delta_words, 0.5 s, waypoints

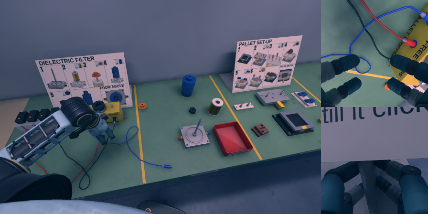R 732 354 -230, 98 2 -21, -19 52 -83, 0, tips 19 -9 130, 19 4 131, -19 7 131, -19 -5 131. L -238 545 305, 0 96 27, -59 -22 78, 35, tips 19 26 110, 19 -26 110, -19 -26 110, -19 26 110. Base. Camera 664, 0 78 62, 100 0 0

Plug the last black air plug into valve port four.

R up 1 tipaway 0t500522487i500473482m500467477r500529480 L right 0 open 1t500500500i500499500m500500500r500501500 B426559487
